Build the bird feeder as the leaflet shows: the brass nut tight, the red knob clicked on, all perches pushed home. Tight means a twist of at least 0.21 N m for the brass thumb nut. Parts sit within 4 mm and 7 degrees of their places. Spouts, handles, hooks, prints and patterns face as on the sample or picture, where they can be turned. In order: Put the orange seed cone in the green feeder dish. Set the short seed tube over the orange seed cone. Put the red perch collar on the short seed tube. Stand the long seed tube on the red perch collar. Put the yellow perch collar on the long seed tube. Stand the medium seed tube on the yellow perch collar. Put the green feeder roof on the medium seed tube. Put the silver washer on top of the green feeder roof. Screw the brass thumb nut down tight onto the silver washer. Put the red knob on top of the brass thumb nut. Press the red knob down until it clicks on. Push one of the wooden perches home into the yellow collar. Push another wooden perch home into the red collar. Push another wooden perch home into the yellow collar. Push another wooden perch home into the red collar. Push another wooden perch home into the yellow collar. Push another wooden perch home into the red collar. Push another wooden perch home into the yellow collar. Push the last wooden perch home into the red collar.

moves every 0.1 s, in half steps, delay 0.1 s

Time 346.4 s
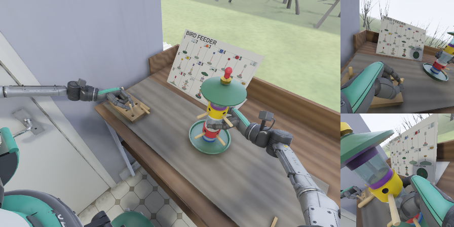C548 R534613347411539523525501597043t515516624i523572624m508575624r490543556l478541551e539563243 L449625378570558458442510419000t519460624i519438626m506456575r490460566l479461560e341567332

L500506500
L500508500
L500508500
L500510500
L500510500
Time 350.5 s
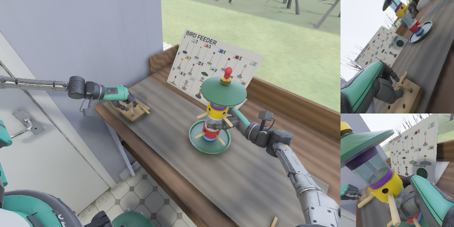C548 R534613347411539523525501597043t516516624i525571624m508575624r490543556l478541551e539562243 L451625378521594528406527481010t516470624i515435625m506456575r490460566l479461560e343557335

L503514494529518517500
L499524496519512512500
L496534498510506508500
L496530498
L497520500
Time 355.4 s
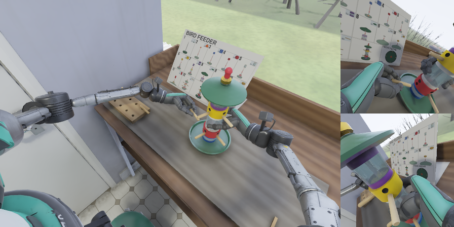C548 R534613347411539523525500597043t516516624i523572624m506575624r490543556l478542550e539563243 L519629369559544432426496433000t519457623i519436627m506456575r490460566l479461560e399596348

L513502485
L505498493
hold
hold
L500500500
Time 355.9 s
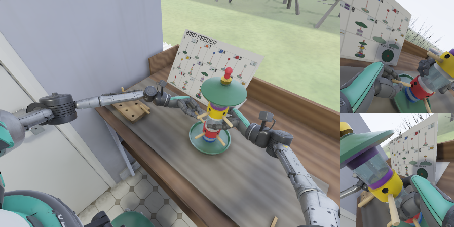C548 R534613347411539523525500597043t516516624i523572624m506575624r490543556l478542550e539563243 L523629366561540431427495432000t519457623i519436627m506456575r490460566l479461560e400597348

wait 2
L502500496501496501500
L503498492501494501500
Rt502548482 L505498487501494501500
L506498483501496501500
L506500486
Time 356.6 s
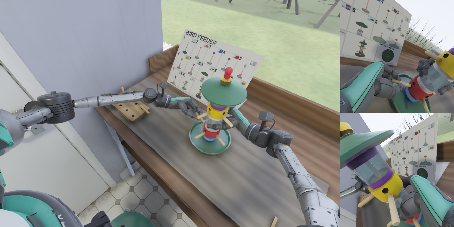C548 R534613347411539523525500597043t516516624i523572624m506575624r490543556l478542550e539563243 L524629364563541434429495429000t519457623i519436627m506456575r490460566l479461560e399596349

L506500492
L505500493
Lt500499500i500503499
Lt501498500
hold
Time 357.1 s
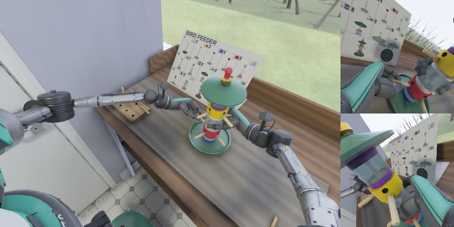C548 R534613347411539523525500597043t516516624i523572624m506575624r490543556l478542550e539563243 L525629363563542435430495429000t519456623i519435627m506456574r490460566l479461560e399595349

Lt501496499
Lt501495498
hold
R499500501 L505502490503496503500
L506502486506494503500
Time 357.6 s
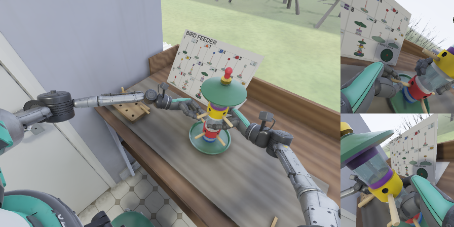C548 R534613347411539523525500597043t516516624i523572624m506575624r490543555l478542550e539563243 L525629363563542435430495428000t519455623i519434627m506456574r490460566l479461560e399595349

R497500503 L508498485504496502500
R497500506 L505500490t500502501
L503500497
hold
hold
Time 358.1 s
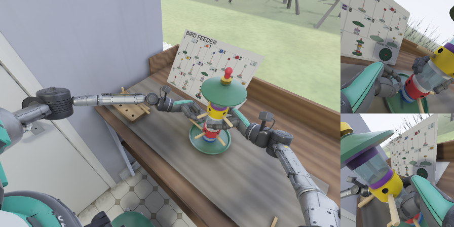C548 R534613347411539523525500597043t516516624i523571624m506575624r490543555l478542550e539563244 L527630360564545438432496427000t519454623i519438626m506456575r490460566l479461560e399592350

hold
R500500503
hold
hold
Rt501548482
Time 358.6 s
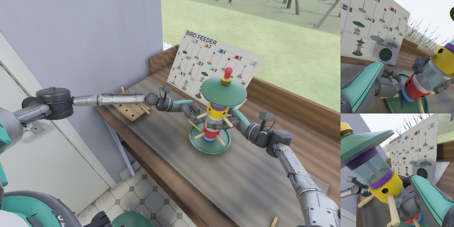C548 R534613347411539523525500597043t516516624i523571624m506575624r490543555l478542550e539563244 L526629361565544438432496427000t519455623i519438626m506456575r490460566l479461560e399592350

hold
Rt500544485i499480494m500481493 L499500501501500501500t496513502i496500500
R499500501t498536490i499484496m500484495 L491500502504496507500t496515502i496499500
Rt498531493i499487497m500487496 L484502506508492512500
Rt498527494i499489497m499489496 L477502510509490513500
Rt498525495i499490498m499489497 L473502509511490515500
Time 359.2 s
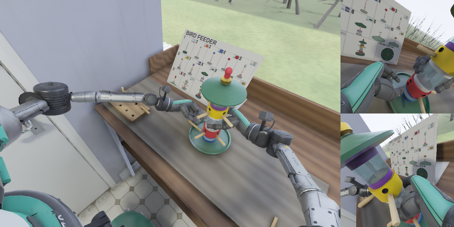C548 R534613347411539523525500597043t515515624i524572624m507575624r490543556l478542550e539563243 L525630361564549441435495424006t516468625i516437626m506456575r490460566l479461560e398587353

R500500500t498523496i499491498m500490497 L473500506511490515500
Rt498522496m500491497 L476504503511490515500
Rt498521496i499492498 L478510506509490513500
Rt498521497m499492498 L487512506
Rt498520497i499493499 L496510504503498503500
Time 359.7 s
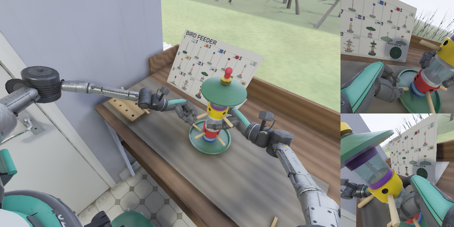C548 R534613347411539523525501597044t515515624i524572624m507576624r490543556l478542550e539563243 L518631364562562452443495418008t515470625i516437626m506456575r490460566l479461560e394577356

L501508499
Rm500492498
Rt498519497
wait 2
L500506500
L500512500499498499500
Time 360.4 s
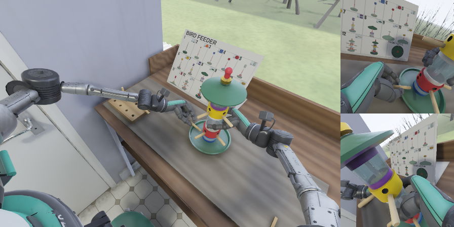C548 R534613347411539523525500597044t515515625i524572625m507576624r490543556l478542550e539563243 L518633364562563454443495418008t515470625i516437626m506456575r490460566l479461560e394578355

L500516500
L500516497
L500510497
L499508496
hold
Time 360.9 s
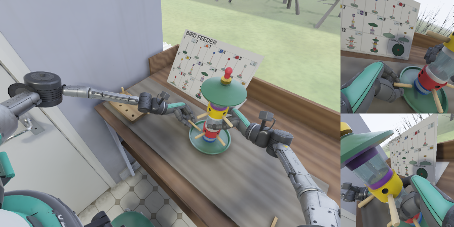C548 R534613347411539523525500597044t515515625i524572625m507576624r490543556l478542550e539563243 L518636364563563454444495417008t515470625i516437626m506456575r490460566l479461560e394581355

hold
hold
Lt502496500i501504499
hold
hold
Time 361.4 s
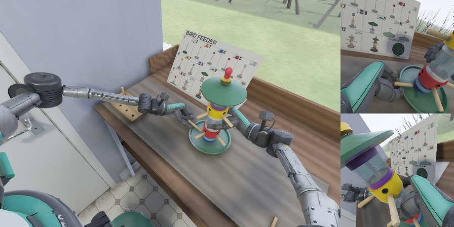C548 R534613347411539523525500597044t515515625i524572625m507576624r490543556l478542550e539563243 L518637363563563454444495417007t515469625i516438626m506456575r490460566l479461560e394581355

Li501503500
Lt501499500i501502500
Li501503500
Li501503499
Li501503499
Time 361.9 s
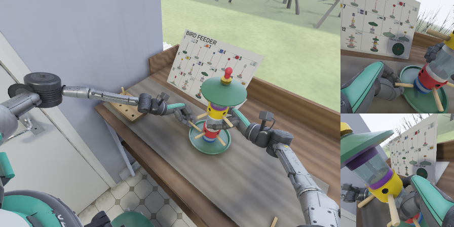C548 R534613347411539523525500597044t515515625i524572625m507576624r490543556l478542550e539563243 L518637363563563454444495417002t517466625i517443625m506456575r490460566l479461560e394581355

Li501503499
Li501503499
Li501503499
Li501503499
hold
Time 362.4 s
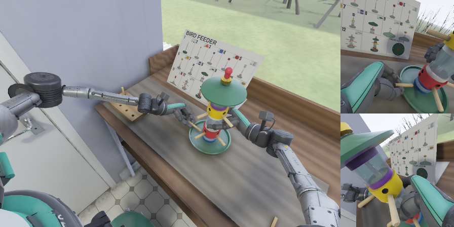C548 R534613347411539523525500597044t515515625i524572625m507576624r490543556l478542550e539563243 L518637363563563454444495417001t517467625i519445624m506456575r490460566l479461560e394581355

Li500503499
Rt499519497 Li500503499
hold
hold
hold
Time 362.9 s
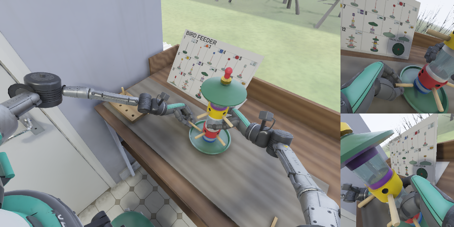C548 R534613347411539523525500597044t515515625i524572625m507576624r490543556l478542550e539563243 L518637363563563454444495417001t517467625i519445624m506456575r490460566l479461560e394581355

Lt501500500i500501500
Lt500501500i500499500
L500502497t500502500i500498500
L502500493500494503500t500502500i500498500
L500500492501488504500t500504500i500497500
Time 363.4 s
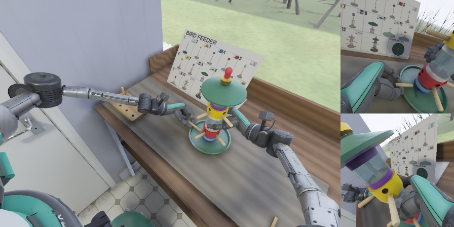C548 R534613347411539523525500597044t515515625i524572625m507576624r490543556l478542550e539563243 L518637363563563454444495417002t517467625i519444624m506456575r490460566l479461560e394581355

L499498490503486503500t500505500
L500498492503488503500t501506501
L502500493501492501500t501506501
Lt501505501
L502502496500498500500t501505501
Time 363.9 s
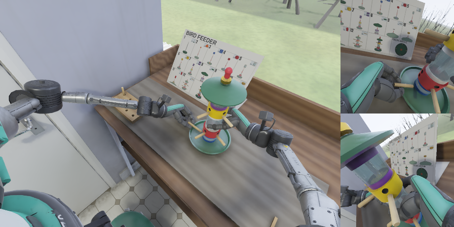C548 R534613347411539523525500597044t515515625i524572625m507576624r490543556l478542550e539563243 L517636362565565461453495412006t517470625i519441624m506456575r490460566l479461560e392586353

Lt501506501
hold
hold
hold
hold
hold
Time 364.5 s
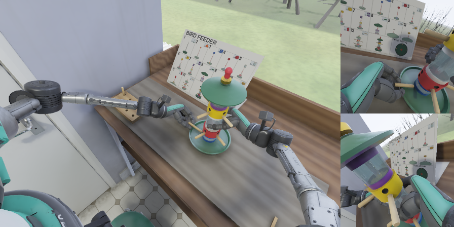C548 R534613347411539523525500597044t515515625i524572625m507576624r490543556l478542550e539563243 L517636362565565462453495412008t517472625i519441624m506456575r490460566l479461560e391587353

hold
hold
hold
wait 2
L502502496499498499500
L499502496499496496500
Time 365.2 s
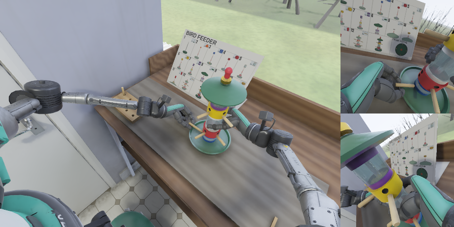C548 R534613347411539523525500597044t515515625i524572625m507576624r490543556l478542550e539563243 L517636362565565461453495412009t517472625i519441624m506456575r490460566l479461560e391587353

hold
L497502500499496499500t500501500
Rt500519497 L496500501499498499500t499499500
L497500500
Lt499498500
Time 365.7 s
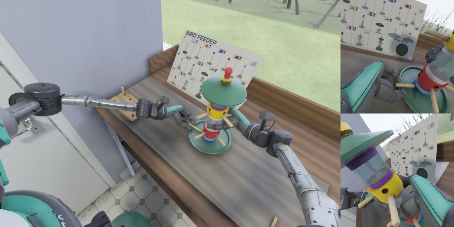C548 R534613347411539523525500597044t515515625i524572625m507576624r490543556l478542550e539563243 L517637361568563462455495411011t519474625i519441624m506456575r490460566l479461560e390589352

L500500500t499498500
Lt498498500
hold
Lt498498499
Lt498498499
Lt497500499i499497501
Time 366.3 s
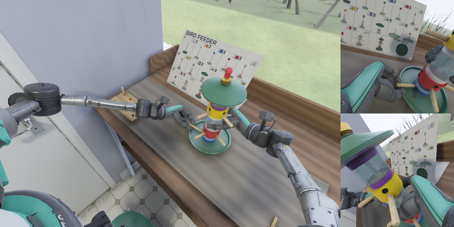C548 R534613347411539523525500597044t516515625i524572625m507576624r490543556l478542550e539563243 L517637361568563462455495411008t518472625i519441624m506456575r490460566l479461560e390589352

L501498501t496500499i497495501
L501496501500500503500t495500499i497495501
L501494501501502507500i497497500
L500490500505506517500t499500500i498498500
L497490500507510531500t502500500
L497492497507510534500
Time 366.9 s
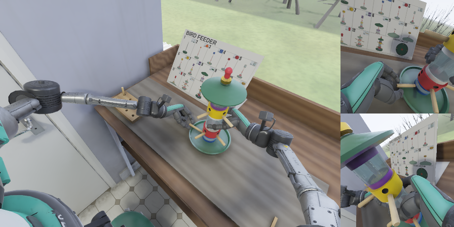C548 R534613347411539523525500597044t516515625i524572625m507576624r490543556l478542550e539563243 L517636362563568462454493411011t513472624i516436625m506456575r490460566l479461560e392586353

L497498497503506524500
hold
L500504500500502503500
hold
hold
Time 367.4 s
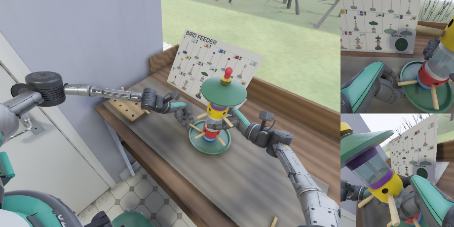C548 R534613347411539523525500597044t516515625i524572625m507576624r490543556l478542550e539563243 L516635361548578461452487414011t515472624i515435625m506456575r490460566l479461560e396580355

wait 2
L500502500t500499500i500502500
L500502500499502499500t501493499i501507498m500500498r500500499l500500499
L501502499499502496500t500499500i500502500m500500499l501500500
L500502500499502496500t500493498i501507498m500500499l500500499
L500502500t499502501i499497501m500500501r500500501l501500500
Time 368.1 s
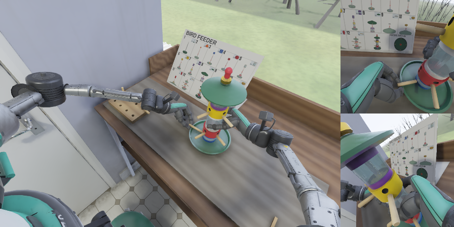C548 R534613347411539523525500597044t516515625i524572625m507576624r490543556l478542550e539563243 L516636361549577460450487414006t516468624i516439625m506456573r490460566l479461559e396581355

hold
Ll500500501
hold
hold
Lt503496500i501501500
Lt503491499i502505499
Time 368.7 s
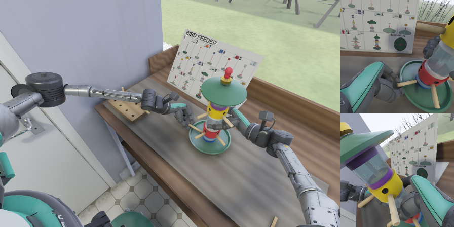C548 R534613347411539523525500597044t516515625i524572625m507576624r490543556l478542550e539563243 L516636361549577460450487415008t515470625i515437625m506456574r490460567l479461560e396581355

Lt503491499
Lt502490498i502505499
Lt502491498
Lt502490498i502504500
Lt502490498
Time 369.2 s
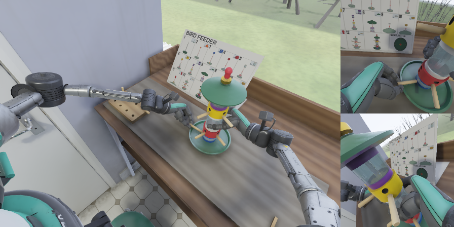C548 R534613347411539523525500597044t516515625i524572625m507576624r490543556l478542550e539563243 L516636361549577460450487414000t518461624i518440625m506456574r490460567l479461560e396581355

Lt502489497
Lt502486495i501506498
Li501507498
Lt502488495
Lt502491496
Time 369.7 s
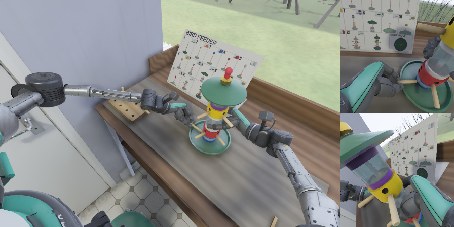C548 R534613347411539523525500597044t516515625i524572625m507576624r490543556l478542550e539563243 L516636361549577460450488414000t519455623i519436627m506456574r490460567l479461560e396581355

Lt500500499
L499498501t500501500i500506499
L497494503t501500500e497488503
L491486508t502496499i500503499
L485482513499502499500i500502499
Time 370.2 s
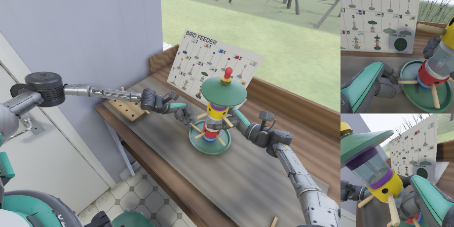C548 R534613347411539523525500597044t516515625i524572625m507576624r490543556l478542550e539563243 L516636361549577460450487415000t520459624i520437627m506456574r490460567l479461560e395580355

L489482521497510494500
L499484525495520488500
L509488530494528484500
L518490532492530480500
L524488532493532477500e528550486
